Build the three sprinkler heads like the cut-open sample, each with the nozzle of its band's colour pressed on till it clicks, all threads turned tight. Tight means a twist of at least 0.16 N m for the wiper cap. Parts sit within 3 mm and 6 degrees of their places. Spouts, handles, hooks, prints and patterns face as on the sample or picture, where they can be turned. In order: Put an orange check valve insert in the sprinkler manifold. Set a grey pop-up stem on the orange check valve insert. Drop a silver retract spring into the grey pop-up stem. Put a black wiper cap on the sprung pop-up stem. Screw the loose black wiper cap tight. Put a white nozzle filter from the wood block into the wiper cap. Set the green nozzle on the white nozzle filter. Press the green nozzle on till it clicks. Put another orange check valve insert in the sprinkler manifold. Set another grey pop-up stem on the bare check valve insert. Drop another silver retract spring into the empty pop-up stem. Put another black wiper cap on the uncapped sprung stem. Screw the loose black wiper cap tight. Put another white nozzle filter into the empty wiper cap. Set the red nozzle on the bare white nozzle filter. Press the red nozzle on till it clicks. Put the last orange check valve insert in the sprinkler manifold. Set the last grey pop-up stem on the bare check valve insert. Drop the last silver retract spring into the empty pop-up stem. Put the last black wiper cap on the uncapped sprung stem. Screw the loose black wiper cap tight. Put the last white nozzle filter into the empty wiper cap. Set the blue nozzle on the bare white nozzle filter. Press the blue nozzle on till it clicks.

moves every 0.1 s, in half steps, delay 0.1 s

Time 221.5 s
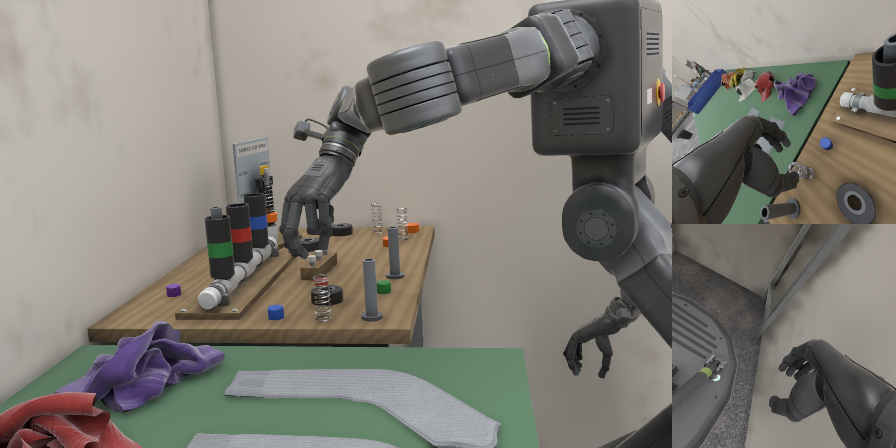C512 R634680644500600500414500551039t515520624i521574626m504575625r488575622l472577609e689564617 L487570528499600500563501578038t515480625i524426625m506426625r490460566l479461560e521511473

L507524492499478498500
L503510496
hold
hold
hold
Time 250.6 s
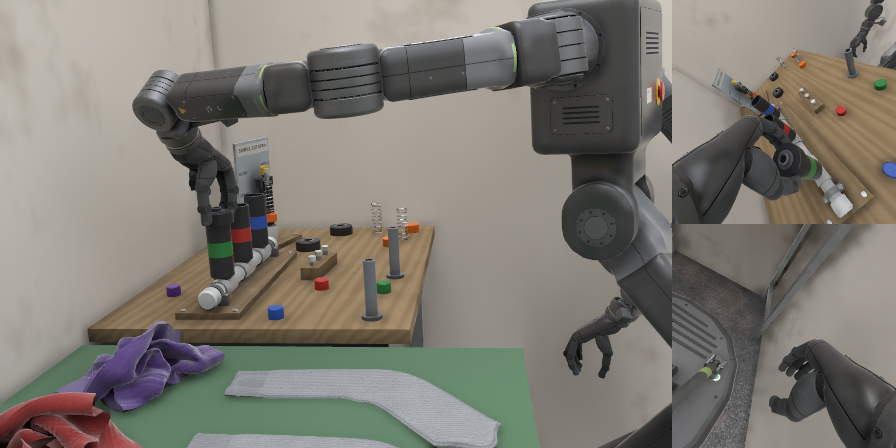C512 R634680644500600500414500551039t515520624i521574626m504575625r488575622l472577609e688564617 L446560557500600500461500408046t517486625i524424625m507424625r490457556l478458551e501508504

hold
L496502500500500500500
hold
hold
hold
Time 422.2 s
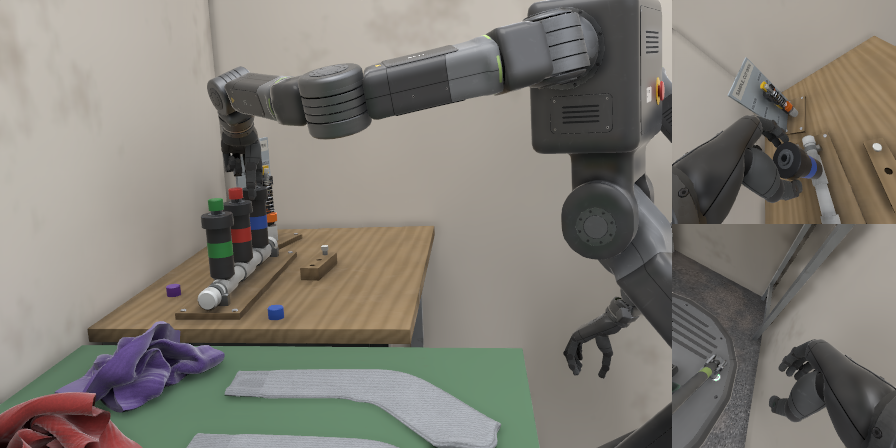C512 R634680644500600500414500551039t515520624i521574626m504575625r488575622l472577609e688564617 L456559611500600499512499401059t515491624i524417625m506417625r490459561l478460555e498515524

L497502504502408499500r500500502l500501504
L496500502502406499500r500500502l500500503
L496500500502400499500r500500502
L495500498500394500500r500500502
L496500500500388500500r500500502
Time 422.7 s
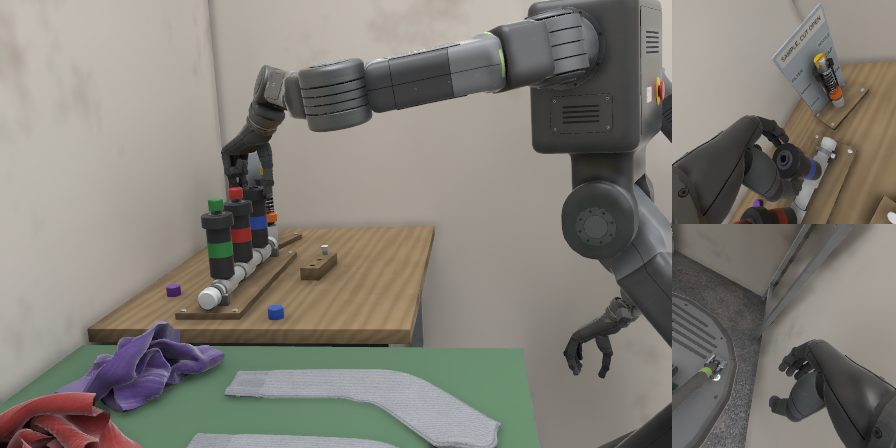C512 R634680644500600500414500551039t515520624i521574626m504575625r488575622l472577609e688564617 L456559611500600500580500439057t515490624i524417625m506417625r490459564l478461559e498513519

L496500500499384498500
L496500500499380498500e500498598
L496502497499382498500
L496500497498382501500
L498502496499380498500
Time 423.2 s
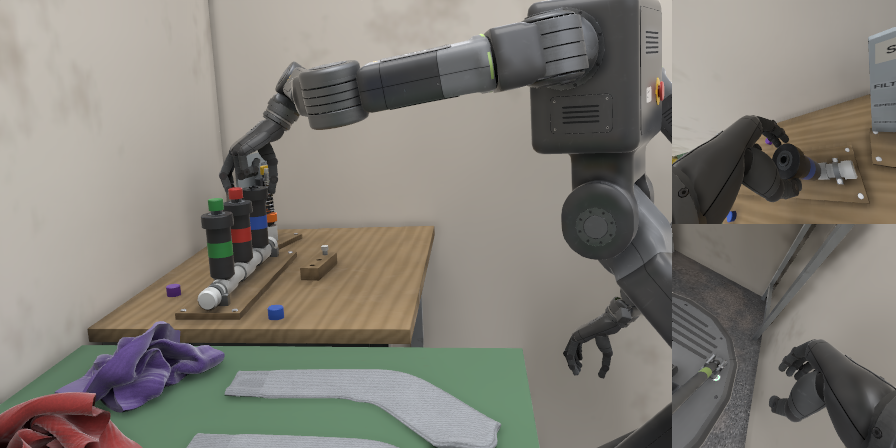C512 R634680644500600500414500551039t515520624i521574626m504575625r488575622l472577609e688564617 L456559611500600501595500531057t515490624i524417625m506417625r490459566l478461559e498514538

L502502499499408498500
L502504499498450496500
L499502498497484499500
hold
hold
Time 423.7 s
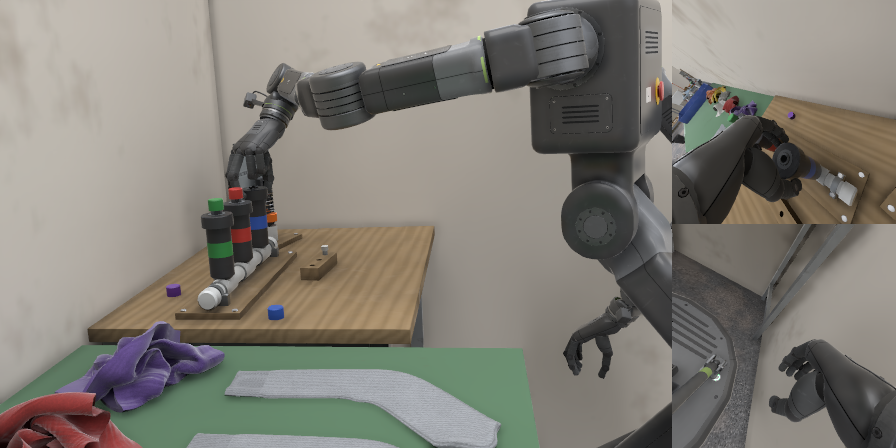C512 R634680644500600500414500551039t515520624i521574626m504575625r488575622l472577609e688564617 L456559610500600500567500574057t515490624i524417625m506417625r490459566l478461559e501515556

L497502499499504498500t500496500i500504500m500503500e498492496
L496502502499508498500t500495500i500505500m500505500
L496502500500510500500t500495500i500505500
L497502499502518499500t500496500i500505500m500505500
L497502499502554499500t500501500i500505500m501500500
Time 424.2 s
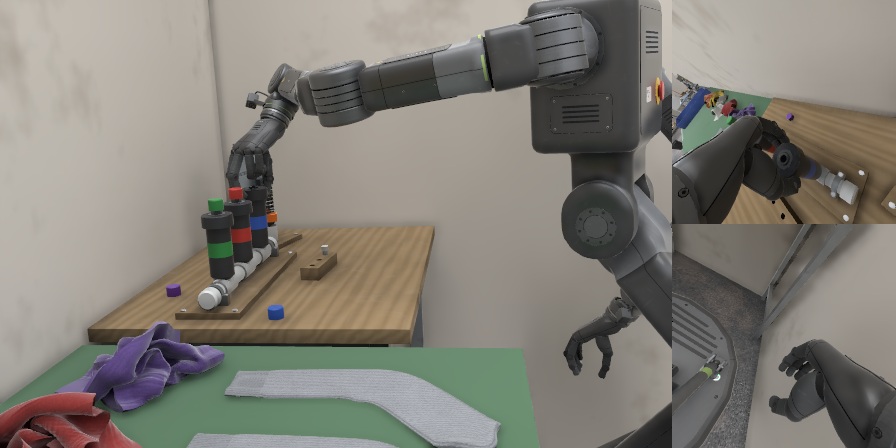C512 R634680644500600500414500551039t515520624i521574626m504575625r488575622l472577609e688564617 L456559611500600500571500571050t515486624i524422625m506421625r490459566l478461559e501514555

L496502500500592500500t499496500i500502500m500502500
L497502499500616500500t500487498i499505499m500506498r500500498l501500498e480492386
L497502499500622500500t501478496i499508498m500510497r500500497
L497502499500622500500t501477496i499509499l501500497
L497500499502620499500t500477496i499511499m500511498r500500497
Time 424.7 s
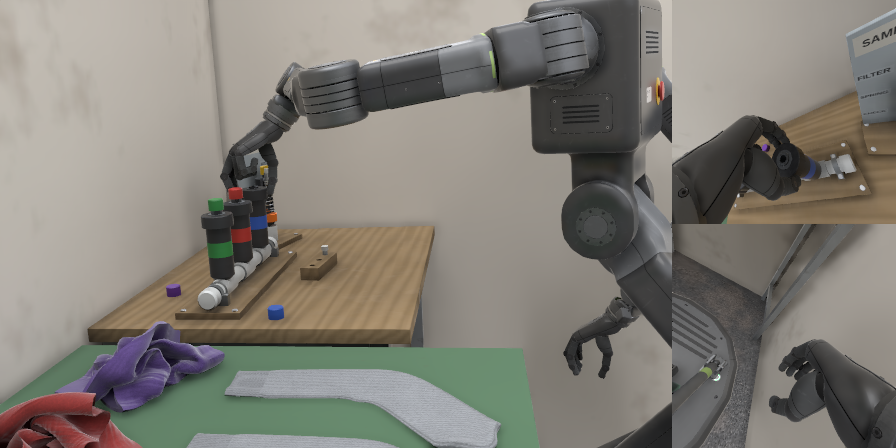C512 R634680644500600500414500551039t515520624i521574626m504575625r488575622l472577609e688564617 L456559611500600500600500497047t516485624i524423625m506423625r490459563l479461558e497513535

L496500500502614499500r500500497l501500497e504492423
L496500500502608499500e504484444
L496500500502600499500i499511498r500500497l500500498
L496500500502596499500l500500498
L494500501502592499500
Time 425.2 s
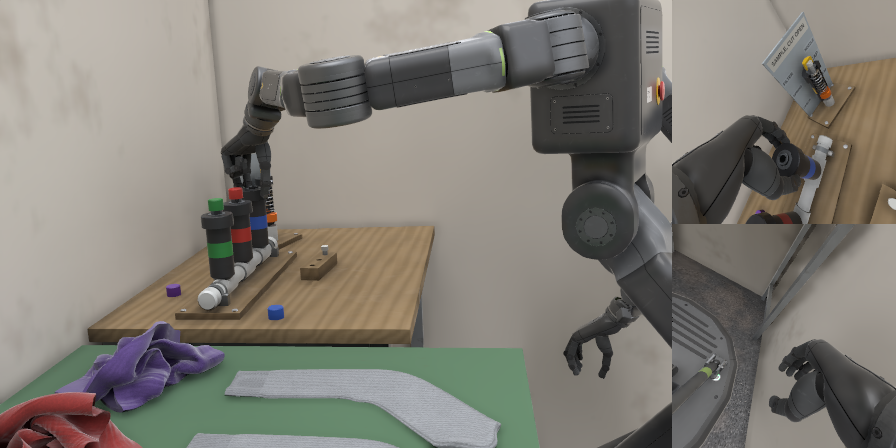C512 R634680644500600500414500551039t515520624i521574626m504575625r488575622l472577609e688564617 L457559611500600499558499419046t516484624i524424625m506423625r491460559l479461554e498512519

L494500501503592501500t499478495r499499498l500499498
L496500500502592499500
L496500500500594500500
L495500503500596500500r500499499l500499499
L495500503500596500500
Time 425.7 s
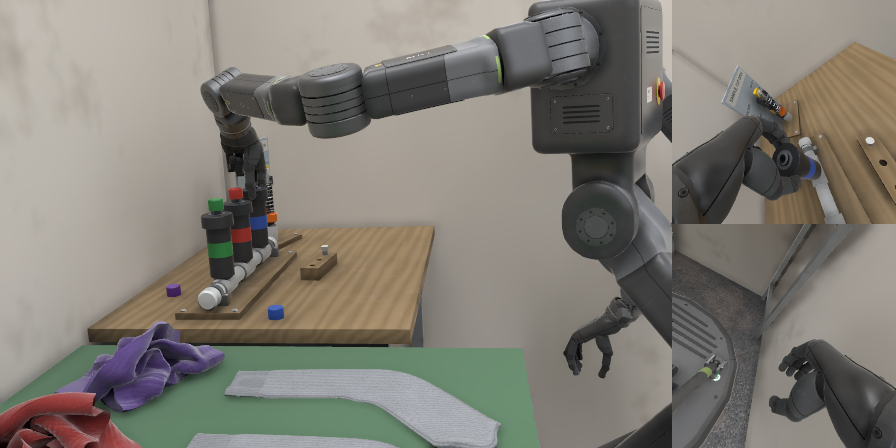C512 R634680644500600500414500551039t515520624i521574626m504575625r488575622l472577609e688564617 L457559611500600500485500401046t516485624i524424625m506423625r490459557l479460552e498515526

L496500502500570500500
L496500502500534500500r500499499l500499500
hold
hold
L496502500500500500500
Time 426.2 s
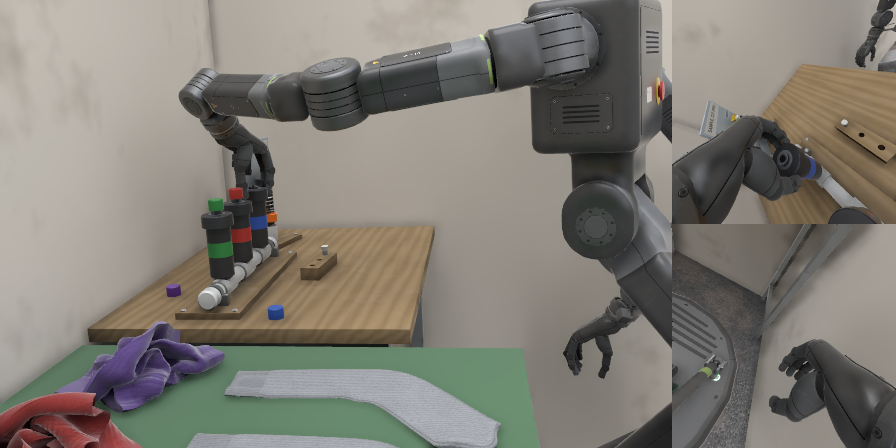C512 R634680644500600500414500551039t515520624i521574626m504575625r488575622l472577609e688564617 L457559610500600501448500415046t517485624i524424625m506423625r490457556l478458551e498513543

hold
hold
hold
Lt497478496i499509498m500509497
L495500503499498498500t499490499i500504500m500504499
L496500505499496498500t501500500i500500501m500500501
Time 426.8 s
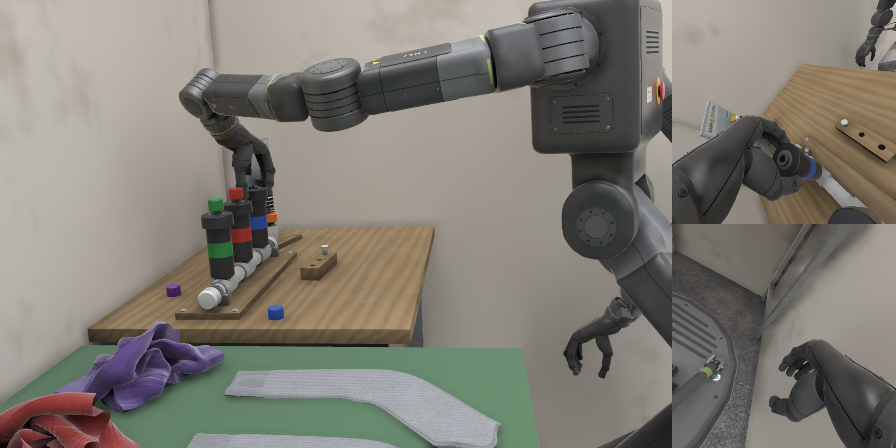C512 R634680644500600500414500551039t515520624i521574626m504575625r488575622l472577609e688564617 L457559610499600501448500415046t516485624i524424625m507423625r490457556l478458551e498514542

L496500505499494498500t500501500i500499500m500499500
L496500502499490498500t500501500i499498500m500499500
L496502502497478499500t499501500m500498500
L496502500499462498500t500502500i500496500m500496500
L496502500500436500500t499503500i500495500m500495500r500502503l500500502
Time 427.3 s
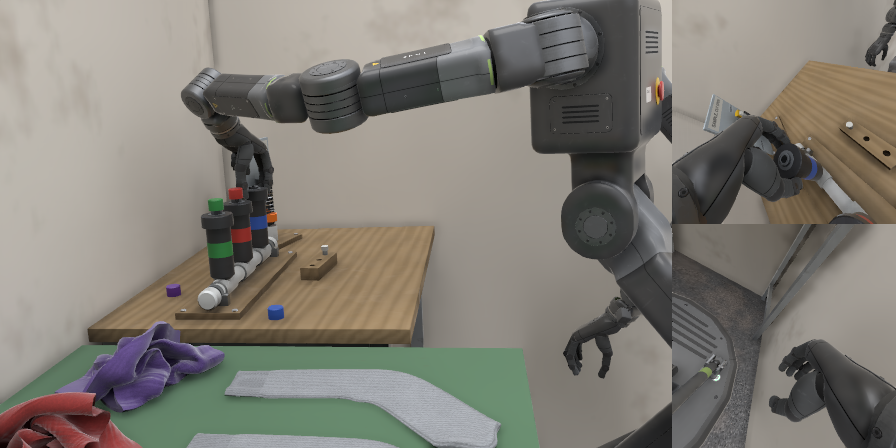C512 R634680644500600500414500551039t515520624i521574626m504575625r488575622l472577609e688564617 L457559611500600500457500410053t517489624i524422626m507421626r490457556l478458551e498514540

L496500497500412500500t499502500r500502506l500501503
L497500499500402500500t499500500r500502506l501503504e504494405
L497500499502404499500t499499500r500500503l501502505
L498500501502408499500r500500502l500500503
L498500501502408499500r500500502l500500503
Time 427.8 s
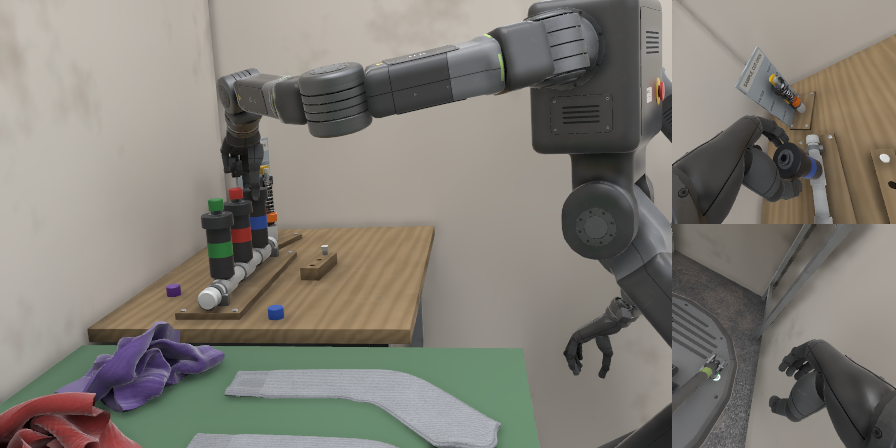C512 R634680644500600500414500551039t515520624i521574626m504575625r488575622l472577609e688564617 L456559611500600499528499404058t515491624i524417626m507417626r490460562l479461556e498515521

L498500501502408499500r500500502
L496502500502402499500r500500502
L496500500502394499500r500500502l501500501
L496500500500386500500
L496500500499382498500
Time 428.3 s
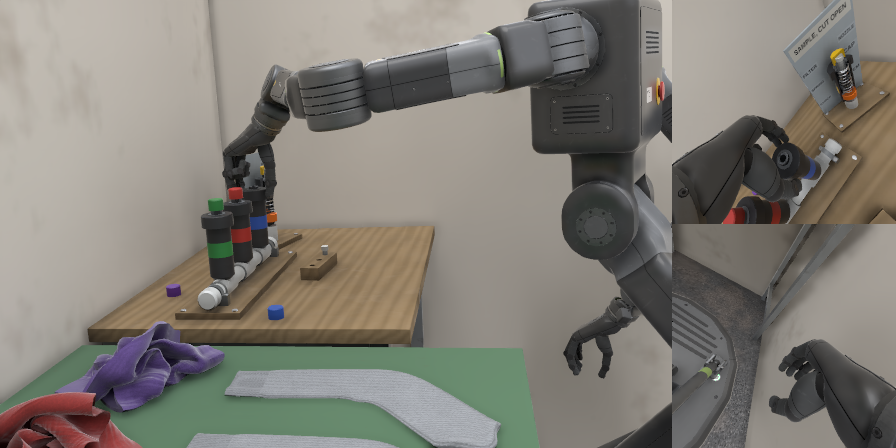C512 R634680644500600500414500551039t515520624i521574626m504575625r488575622l472577609e688564617 L456559611500600500589500455058t515490624i524417626m507417626r490460565l479461559e498513521

L496500500499382498500
L496500500499382498500
L496502497497380499500
L498502496497382499500e521498618
L501502497497408499500
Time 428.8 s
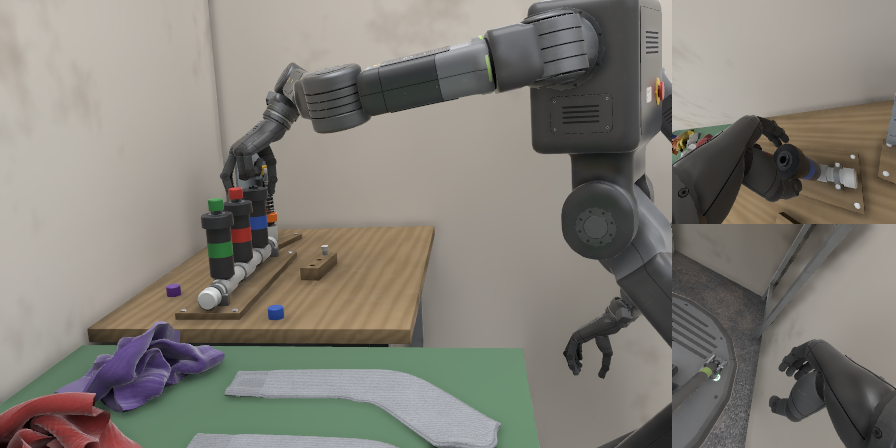C512 R634680644500600500414500551039t515520624i521574626m504575625r488575622l472577609e688564617 L456559611500600501587500549058t515490624i524417626m507417626r490460566l479461559e499515544

L502500499499450498500
hold
hold
hold
L496502500500504500500t500496500i500503500m500504500
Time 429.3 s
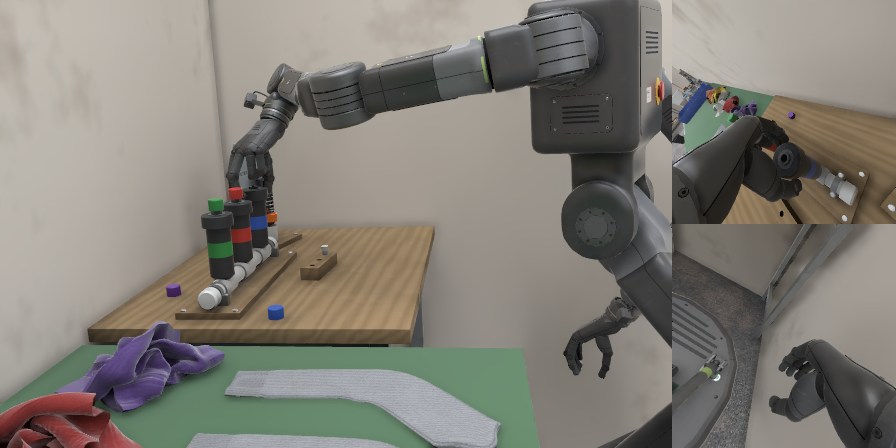C512 R634680644500600500414500551039t515520624i521574626m504575625r488575622l472577609e688564617 L456559610500600500567500574058t515490624i524417626m507417626r490460566l479461559e501515556

L496502502500506500500t500495500i500505500m500505500
L496502500500510500500t500495500m500506500
L497502499500518500500t500496500i500505500m500506500
L496502500500554500500t500501500i500505500m500501500
L496502500500592500500t500497500i500502500m500502499
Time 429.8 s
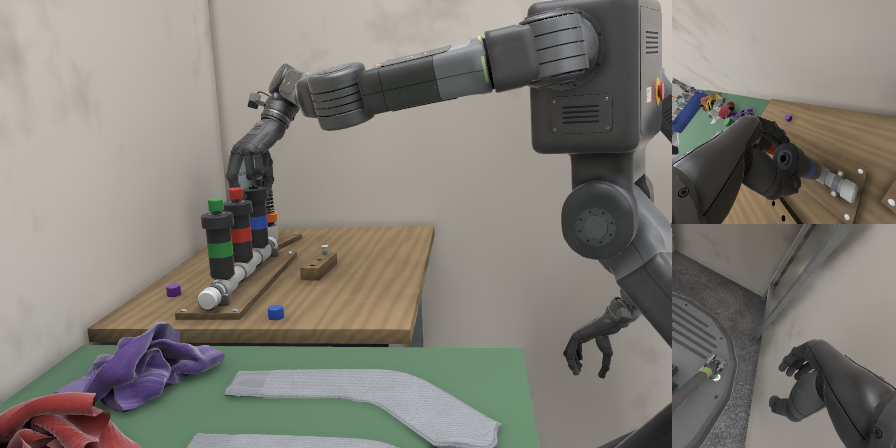C512 R634680644500600500414500551039t515520624i521574626m504575625r488575622l472577609e688564617 L456559610500600500574500567049t516486625i524422626m507422626r490460566l479461559e501515554

L497502499500616500500t500488499i499505499m500506498r500500498l500500499e480490389
L497502499500622500500t501479496i499508498m499510497r500500497l500500497
L497500499500622500500t500477495i499510498m499511497
L497500499502622499500t500477495i499511498m500512497r500500497l501500497
L496500500502616499500r500500497e504494423
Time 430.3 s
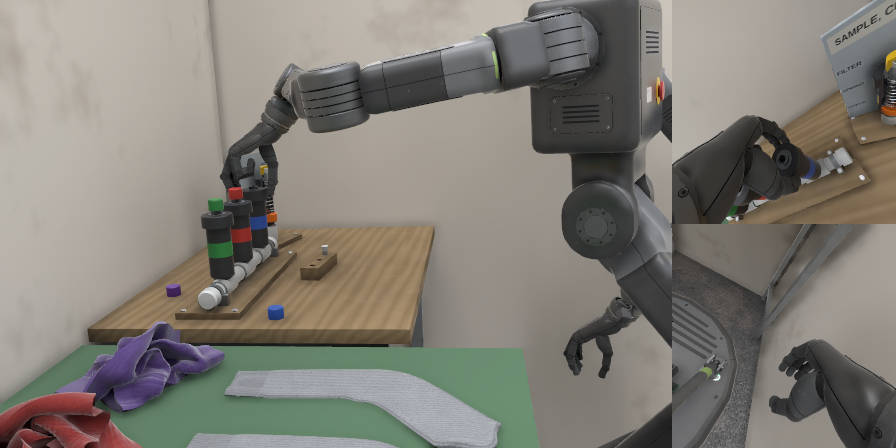C512 R634680644500600500414500551039t515520624i521574626m504575625r488575622l472577609e688564617 L456560611500600499597500477046t516484624i523423625m506423625r490460563l479461557e497514530

L496500500502606499500t499478496l501499498e503484446
L496500500502600499500r500500497l500500498
L496500500502594499500
L494500501502592499500r500499497l500500498
L494500501502592499500
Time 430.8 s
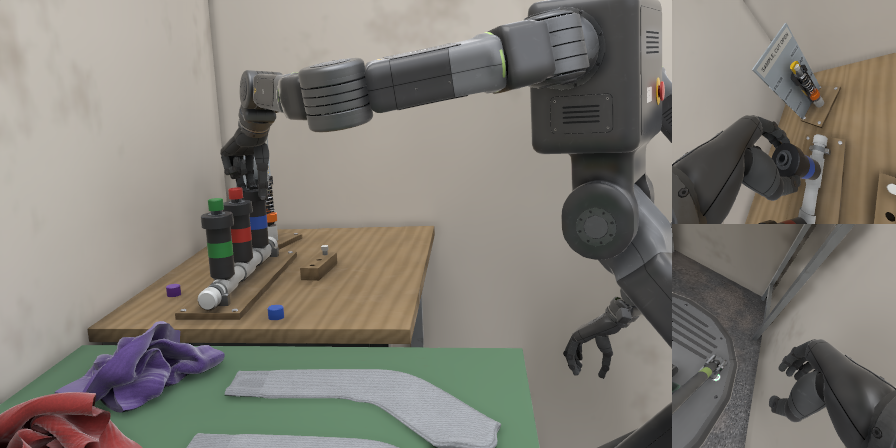C512 R634680644500600500414500551039t515520624i521574626m504575625r488575622l472577609e688564617 L457560611500600499545499411046t516485624i524424625m507423625r491460559l479461553e498513518

L494500501502594499500
L494500501502596499500r499499499l500499499
L494500501500598500500
L494500501500594500500
L496500502500568500500t498477496m499511498r500499499l500499499
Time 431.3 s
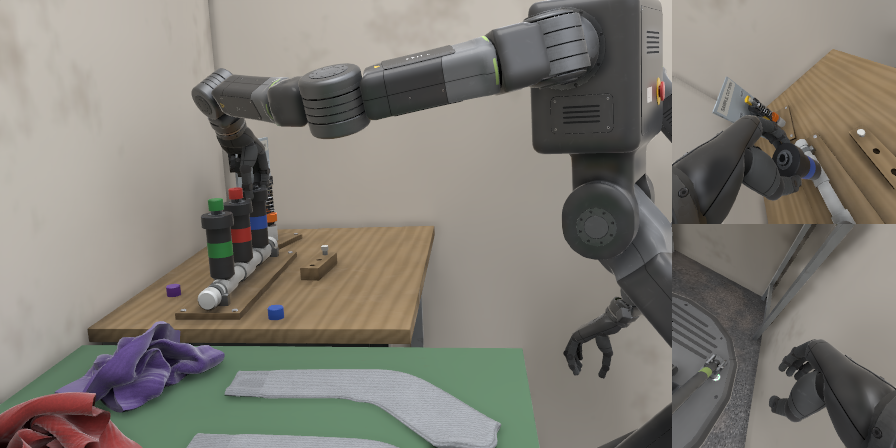C512 R634680644500600500414500551039t515520624i521574626m504575625r488575622l472577609e688564617 L457560611500600500468500405046t517485624i524424625m507423625r490458557l479459552e498516532

L496500502502534499500
hold
hold
hold
L496502500500500500500
Lt497477495r500499500
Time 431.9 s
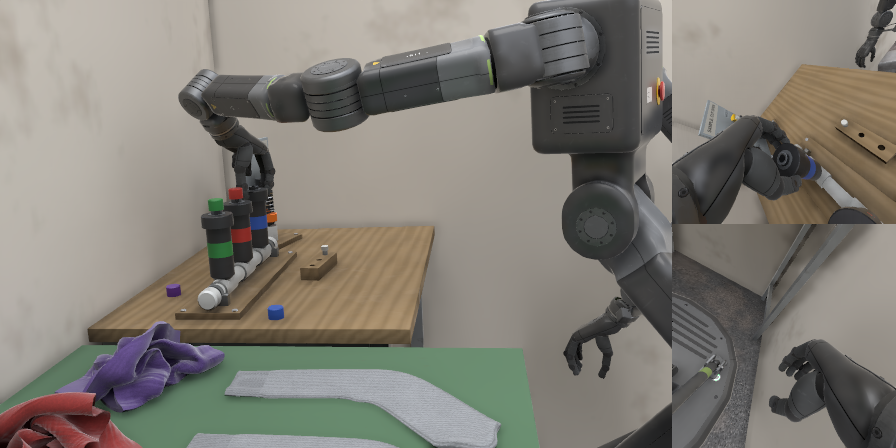C512 R634680644500600500414500551039t515520624i521574626m504575625r488575622l472577609e688564617 L457560611500600501448501415046t517485624i524424625m506424625r490458556l478458551e498514543

hold
hold
L495500503499498498500t498484497i500507499m500508498
L496500505499496498500t499495500i500502500m500502500
L496500505499492498500t500501500i500499500m500499500
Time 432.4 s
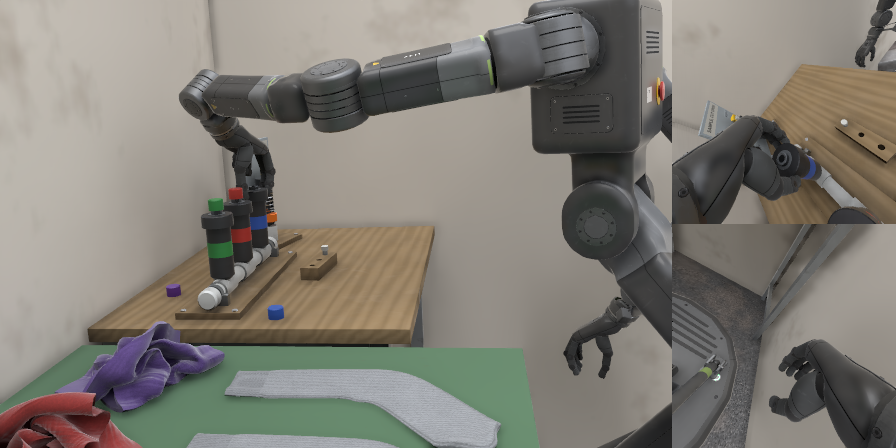C512 R634680644500600500414500551039t515520624i521574626m504575625r488575622l472577609e688564617 L457560610500600501448501415046t516485624i524424625m506423626r490457556l478458551e498514543

L495500503499490498500t500501500i499498500m500498500
L494500501497478499500t500501500i499497500m500498500
L496500500498464501500t500501500i500497500m500497500
L496500500500436500500t499503500i500495500m500495500r500501502l500501501
L496502497502412499500r500502503l500501504
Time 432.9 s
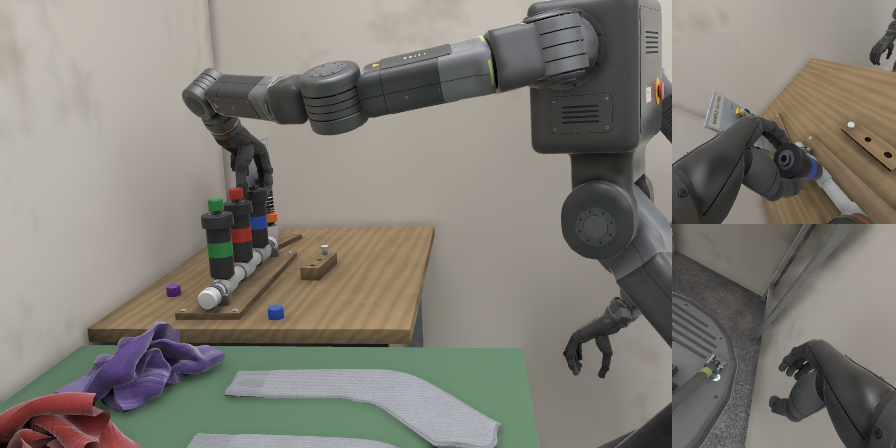C512 R634680644500600500414500551039t515520624i521574626m504575625r488575622l472577609e688564617 L456560611500600500461499408053t517489625i523421625m506421626r490457556l478458551e498515538

L496500497502400499500i500497500r500503504l500501503e501496409
L500502500502404499500t499499500r500501506l501501505
L499500503502408499500r500500504l500500503
L499502503501408497500r500500502l500500503
L496500500501406497500r500500502
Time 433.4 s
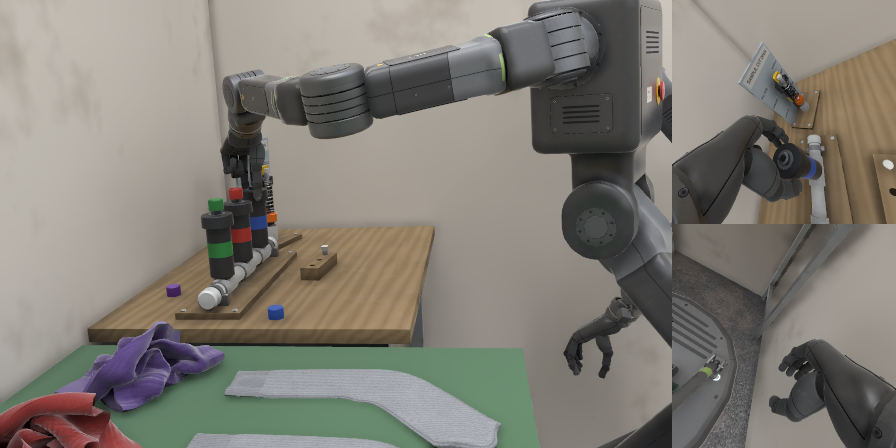C512 R634680644500600500414500551039t515520624i521574626m504575625r488575622l472577609e688564617 L456560611500600499534500406058t515490624i523417625m506417626r490459563l478460556e498515519

L496500500502400499500l500500502
L496502500500394500500r500500502
L496500500500388500500r500500502
L496500500500384500500l501501501
L495500498500382500500
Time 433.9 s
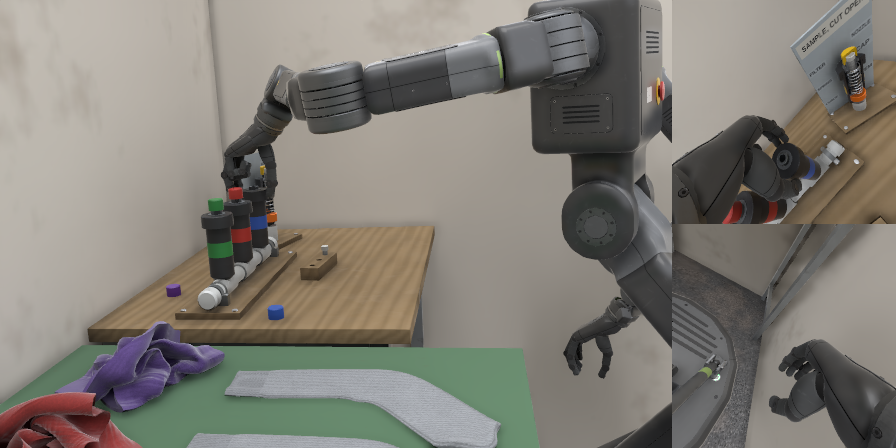C512 R634680644500600500414500551039t515520624i521574626m504575625r488575622l472577609e688564617 L456560611500600500593500463058t515490624i523417625m506417626r490459565l478460559e498514525

L497502499499380498500
L497502499498380496500
L499502498496382497500e522496619
L501502497497408499500
L501502497497450499500
